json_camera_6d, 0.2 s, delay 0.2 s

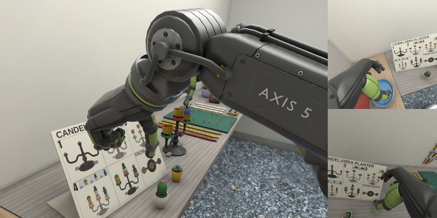R 49 -35 859, -39 92 4, -63 -29 72, 63, tips 15 8 125, 24 86 126, 6 86 125, -10 41 66, -22 39 60. L -59 60 416, 5 79 61, 93 19 -32, 62, tips 15 -8 124, 24 -86 126, 6 -85 126, -10 -40 66, -22 -39 60. Base. Camera 545, 9 -95 -29
{"right": {"position": [0.049, -0.035, 0.859], "rotation": [-0.676, -0.255, -0.691, -0.628, -0.291, 0.722], "gripper": 0.063, "thumb": [0.015, 0.008, 0.125], "index": [0.024, 0.086, 0.126], "middle": [0.006, 0.086, 0.125], "ring": [-0.010, 0.041, 0.066], "little": [-0.022, 0.039, 0.060]}, "left": {"position": [-0.059, 0.060, 0.416], "rotation": [0.365, -0.584, 0.725, 0.930, 0.188, -0.316], "gripper": 0.062, "thumb": [0.015, -0.008, 0.124], "index": [0.024, -0.086, 0.126], "middle": [0.006, -0.085, 0.126], "ring": [-0.010, -0.040, 0.066], "little": [-0.022, -0.039, 0.060]}, "base": [0.000, 0.000, 0.000]}

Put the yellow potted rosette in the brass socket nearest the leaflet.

{"right": {"position": [0.049, -0.014, 0.868], "rotation": [-0.677, -0.255, -0.690, -0.628, -0.289, 0.723], "gripper": 0.063, "thumb": [0.015, 0.007, 0.125], "index": [0.024, 0.086, 0.126], "middle": [0.006, 0.086, 0.125], "ring": [-0.010, 0.041, 0.066], "little": [-0.021, 0.039, 0.060]}, "left": {"position": [-0.061, 0.061, 0.417], "rotation": [0.365, -0.584, 0.725, 0.930, 0.187, -0.317], "gripper": 0.062, "thumb": [0.015, -0.008, 0.124], "index": [0.024, -0.086, 0.126], "middle": [0.006, -0.085, 0.126], "ring": [-0.010, -0.040, 0.066], "little": [-0.021, -0.039, 0.059]}, "base": [0.000, 0.000, 0.000]}
